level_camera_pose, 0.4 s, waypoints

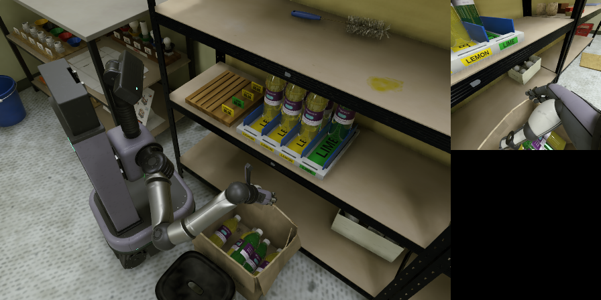R 133 971 687, 2 67 74, 90 31 -30, 81, tips 12 -11 103, 18 88 105, 4 90 106, -11 90 102. Base. Camera 1521, 0 74 67, 100 0 0
R533743422502567574590531470081t500500500i500500500m500500500r500500500 B500500500

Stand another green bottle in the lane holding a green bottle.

R516771413475585545574547453081i500502500
